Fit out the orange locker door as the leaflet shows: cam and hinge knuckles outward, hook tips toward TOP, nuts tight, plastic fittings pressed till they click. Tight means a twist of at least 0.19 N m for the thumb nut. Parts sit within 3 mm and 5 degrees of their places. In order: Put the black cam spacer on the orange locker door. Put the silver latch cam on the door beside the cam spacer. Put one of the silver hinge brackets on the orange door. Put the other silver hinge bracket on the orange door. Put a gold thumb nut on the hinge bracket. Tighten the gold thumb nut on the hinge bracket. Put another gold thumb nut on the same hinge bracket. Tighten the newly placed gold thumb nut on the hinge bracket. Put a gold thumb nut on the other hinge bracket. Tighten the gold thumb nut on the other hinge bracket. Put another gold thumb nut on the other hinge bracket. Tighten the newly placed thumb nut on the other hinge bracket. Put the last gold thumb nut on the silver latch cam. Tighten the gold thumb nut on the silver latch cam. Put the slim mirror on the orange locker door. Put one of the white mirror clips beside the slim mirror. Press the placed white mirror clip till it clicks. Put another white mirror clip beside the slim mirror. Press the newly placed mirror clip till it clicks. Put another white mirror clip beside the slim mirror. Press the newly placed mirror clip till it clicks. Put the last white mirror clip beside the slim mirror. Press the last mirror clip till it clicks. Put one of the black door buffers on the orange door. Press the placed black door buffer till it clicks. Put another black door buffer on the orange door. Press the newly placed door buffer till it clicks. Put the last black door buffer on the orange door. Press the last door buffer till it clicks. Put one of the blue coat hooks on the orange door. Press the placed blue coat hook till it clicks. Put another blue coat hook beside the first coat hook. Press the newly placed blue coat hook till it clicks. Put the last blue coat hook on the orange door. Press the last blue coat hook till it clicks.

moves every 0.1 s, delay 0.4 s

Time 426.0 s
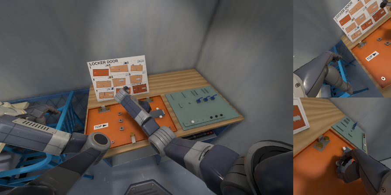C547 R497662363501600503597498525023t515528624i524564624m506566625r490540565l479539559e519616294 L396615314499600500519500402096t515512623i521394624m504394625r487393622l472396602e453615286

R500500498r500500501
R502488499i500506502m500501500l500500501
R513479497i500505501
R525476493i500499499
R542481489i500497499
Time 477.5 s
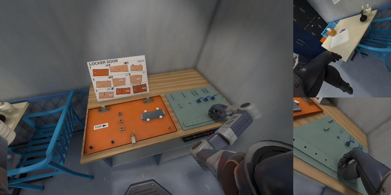C547 R612661352500600500476500597007t515536624i523557625m506557624r491540563l480539557e563630284 L350615218499600499597500475096t515512623i521394624m504394625r487393622l472396602e393575280

R435487484500499501500r499501498l500501498
R431494483
R431499483
R434501483r500501499l500501499
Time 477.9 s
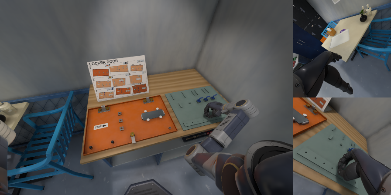C547 R594651348501600500476500597006t515536624i524557625m506556625r491540559l479540553e554634277 L350615218499600499597500475096t515512623i521394624m504394625r487393622l472396602e393575280

R441504484500499501500
R448508487
R456510489r500501499l500501499
R464510491
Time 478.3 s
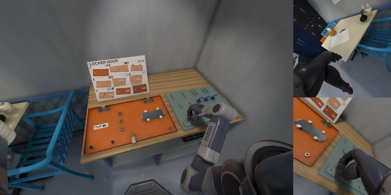C547 R568650342500600500475500597006t515536624i524557625m506556625r490541558l479540552e549639262 L350615218499600499597500475096t515512623i521394624m504394625r487393622l472396602e394575280

R476513494
R488516496
R496514498
R500509499
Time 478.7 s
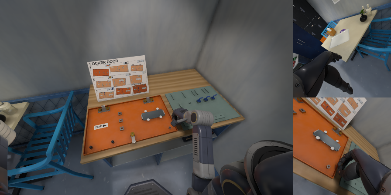C547 R543654336500600500475500597006t515536624i525557625m506556625r490542556l478542551e552639244 L350615218500600499597500475096t515512623i521394624m504394625r487393622l472396602e394575280

hold
hold
hold
hold
